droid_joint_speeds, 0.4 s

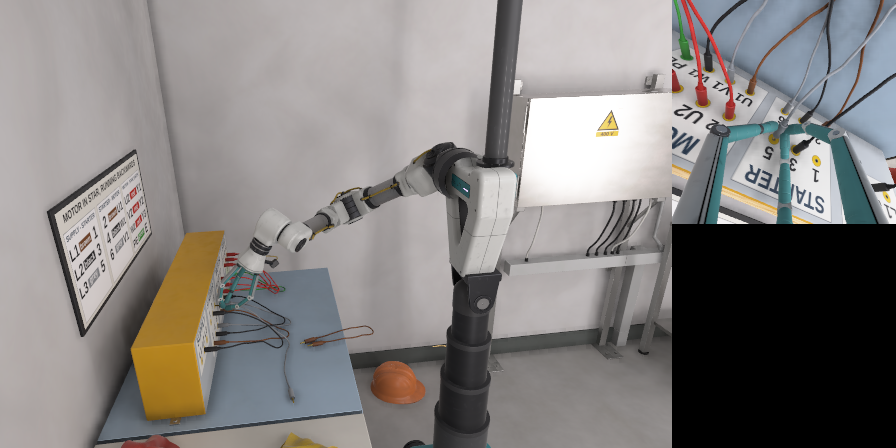R joints 51 40 -65 108 33 -79 -30, 687 -167 975, 55 1 -84, -1 100 0, 6, tips 0 -16 199, 5 4 198, -5 4 198. Torso joints 463. Base. Camera 477 1030 1675, -10 -93 -36, -99 11 -3

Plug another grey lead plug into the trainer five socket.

[0.09, -0.02, -0.04, -0.04, 0.12, -0.04, -0.02, 1.00, 0.000, 0.000, 0.000, 0.000, 0.000, 0.000, 0.000, 0.000, 0.000, 0.001, 0.000, 0.000, 0.000]
